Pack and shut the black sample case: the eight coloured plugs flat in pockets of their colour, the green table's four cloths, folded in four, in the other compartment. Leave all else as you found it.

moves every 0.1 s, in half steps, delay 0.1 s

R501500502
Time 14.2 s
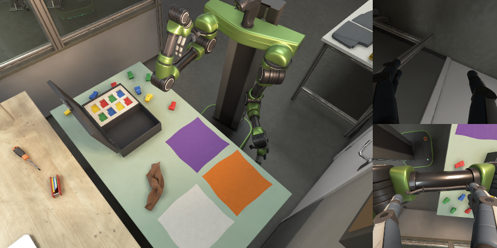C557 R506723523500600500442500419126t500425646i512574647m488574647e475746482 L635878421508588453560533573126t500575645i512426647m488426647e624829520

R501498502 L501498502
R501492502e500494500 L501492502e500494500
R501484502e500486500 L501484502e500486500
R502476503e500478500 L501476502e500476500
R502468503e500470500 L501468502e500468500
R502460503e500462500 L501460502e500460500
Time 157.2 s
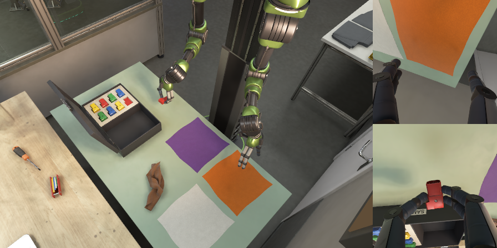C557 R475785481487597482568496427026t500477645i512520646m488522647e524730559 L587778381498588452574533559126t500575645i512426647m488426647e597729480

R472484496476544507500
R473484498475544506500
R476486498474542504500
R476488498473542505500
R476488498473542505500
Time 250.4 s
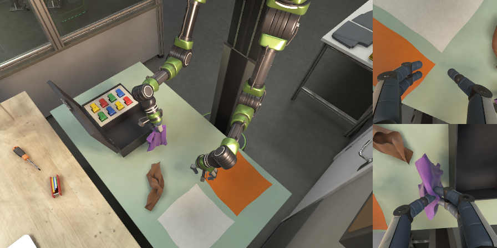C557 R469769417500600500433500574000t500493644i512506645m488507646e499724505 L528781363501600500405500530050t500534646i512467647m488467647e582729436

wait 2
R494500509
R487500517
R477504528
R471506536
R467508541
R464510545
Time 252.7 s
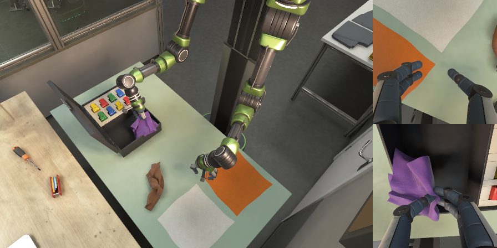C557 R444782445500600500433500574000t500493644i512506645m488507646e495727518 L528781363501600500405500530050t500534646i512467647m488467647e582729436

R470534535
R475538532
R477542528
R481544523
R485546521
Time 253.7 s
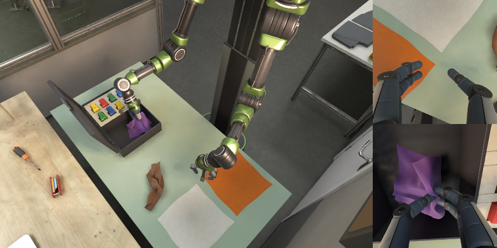C557 R436797454500600500433500574000t500493644i512506645m488507646e491726520 L528781363501600500405501530050t500534646i512467647m488467647e582729436

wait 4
R502498499
hold
hold
hold
R500510504t500503499i500498499m500498499
R499520505
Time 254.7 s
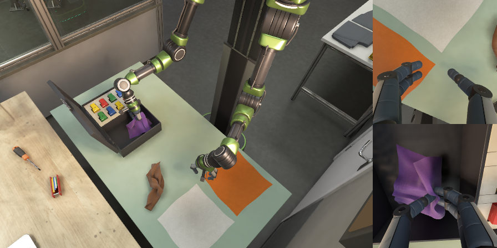C557 R436797454500600500433500574000t500493644i512506645m488507646e491726520 L528781363501600500405501530050t500534646i512467647m488467647e582729436

R499524505t500500499i500501500m500500499
R499516503t500496501i500504501m500504500
Rt500490502i500509501m500509501
R501498502t500490502i500509501
R500490504
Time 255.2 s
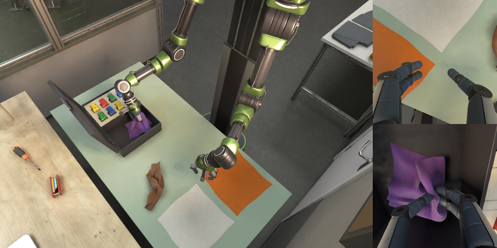C557 R435800454500600500433500574008t500487645i512512646m488512646e490726519 L528781363501600500405501530050t500534646i512467647m488467647e582729436

R497482507
R495474510
R491470512 L501498502
R489466516
R487464517
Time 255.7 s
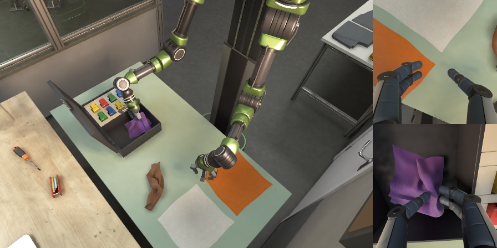C557 R434796456500600500433500574017t500483646i512516647m488516647e490726520 L528781363501600500405501530050t500534646i512467647m488467647e582729436

R489460516
R489456513
R494446509
R499438505
R507434496
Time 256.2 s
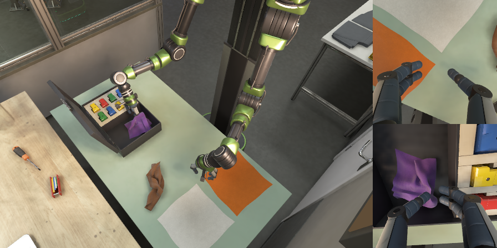C557 R432786458500600500433500574017t500483646i512516647m488516647e490727522 L528781363501600500405501530050t500534646i512467647m488467647e582729436

R514438489
R514456489
hold
hold
R503496501
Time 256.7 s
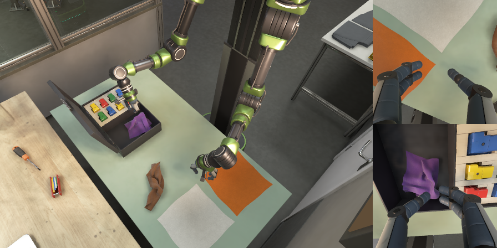C557 R434778456500600500433500574017t500483646i512516647m488516647e491727521 L528781363501600500405501530050t500534646i512467647m488467647e582729436

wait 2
R501494502 L501494502
R501482502e496480498 L501480502e499482498
R501464502e496462498 L501462502e499464498
R501446502e496446498 L501446502e499448498
R501440502e496442498 L501440502e499442498
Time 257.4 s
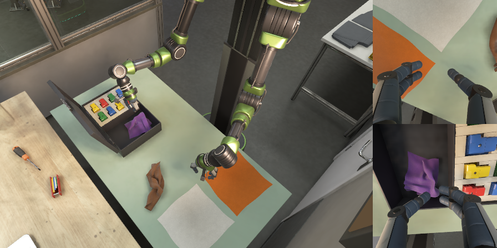C557 R434775456500600500433500574017t500483646i512516647m488516647e491725521 L528777363501600500405501530050t500534646i512467647m488467647e582727436

R501442502e496442498 L502444503e499442498
R501458502e496450498 L501456502e499452498
R501476502
L501490502
hold
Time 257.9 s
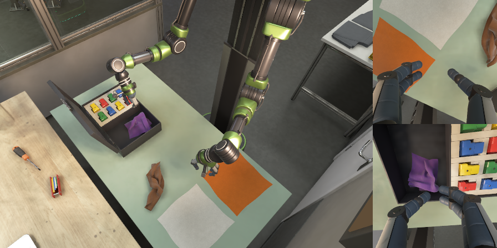C557 R434766456500600500433500574017t500483646i512516647m488516647e491714521 L528768363501600500405501530050t500534646i512467647m488467647e582717436

hold
B500502500
B498508500
B496518500
B493529500
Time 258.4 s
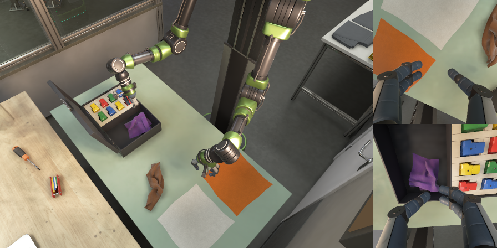C557 R435766455500600500433501574017t500483646i512516647m488516647e492714520 L529768362501600500405501530050t500534646i512467647m488467647e583717435

B491540501
B489549501
B488556501
B487560501
B486562501
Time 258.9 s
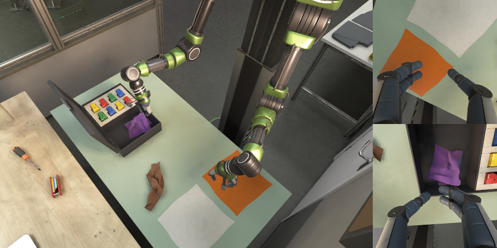C557 R456766440500600500432500574017t500483646i512516647m488516647e510714508 L550768348501600500405500530050t500534646i512467647m488467647e601717422

B486563500
B486562500
B486559501
B487554501
B490547501
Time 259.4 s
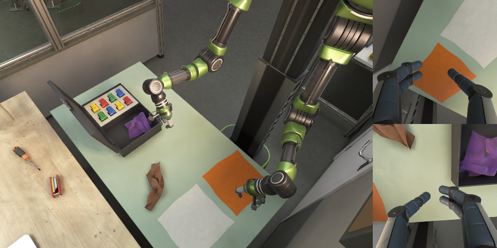C557 R483766421500600500432500574017t500483646i512516647m488516647e537714489 L578768329500600500405500530050t500534646i512467647m488467647e628717404

B492538501
B494528501
B496518500
hold
hold
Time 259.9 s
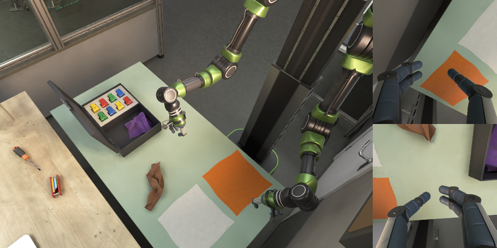C557 R497766411500600500432500573017t500483646i512516647m488516647e552714478 L591769319500600500404500530050t500534646i512467647m488467647e644717393

B500500500
B499502500
B499504500
B499505500
B499506500
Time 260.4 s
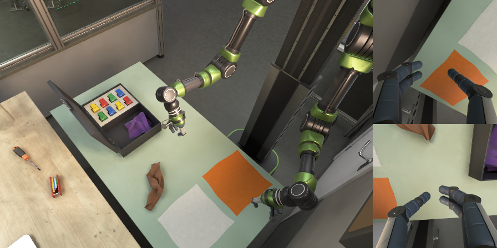C557 R496766412500600500432500573017t500483646i512516647m488516647e553714477 L591768319501600500404501530050t500534646i512467647m488467647e645717392

B498506500
B498506500
B498507500
B499508500
B498509500
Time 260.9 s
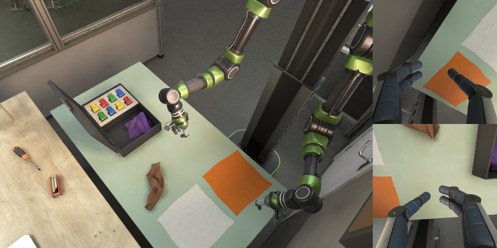C557 R500766410500600500432500573017t500483646i512516647m488516647e556714475 L594768317501600500404501530050t500534646i512467647m488467647e648717391

B498509500
B498510500
B498510500
B497510500
B497510500
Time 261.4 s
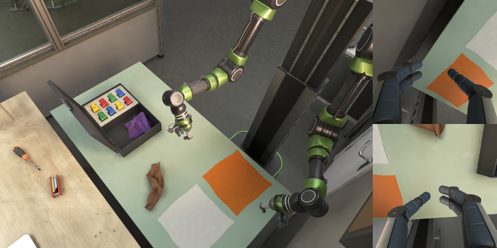C557 R504766406500600500432500573017t500483646i512516647m488516647e560714472 L599768314501600500404500530050t500534646i512467647m488467647e652717388

B498511500
B498511500
B498511501
B497511501
B497511500
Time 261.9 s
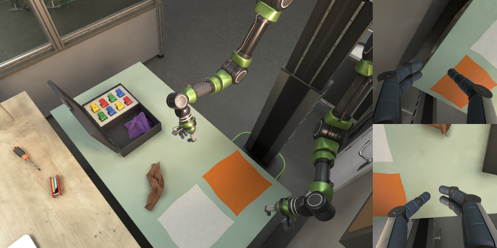C557 R509766403500600500432500573017t500483646i512516647m488516647e566714468 L604768310501600500404501529050t500534646i512467647m488467647e658717384

B498511500
B498510500
B498510500
B498510500
B498509500
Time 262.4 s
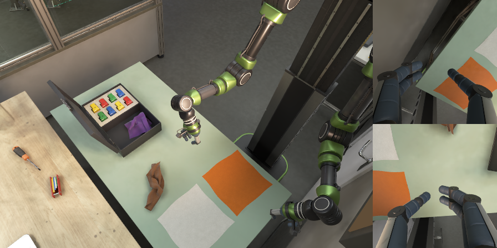C557 R513766400500600500432500573017t500483646i512516647m488516647e570714466 L608768308501600500404501529050t500534646i512467647m488467647e661717381

B498508500
B498508500
B498508500
B498507500
B499505500
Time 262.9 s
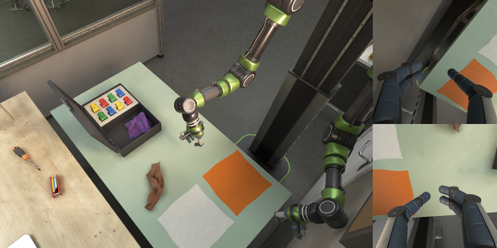C557 R517766398500600500432500573017t500483646i512516647m488516647e573714463 L612768305501600500404501529050t500534646i512467647m488467647e665717379

B499504500
B499504500
B499504500
hold
hold
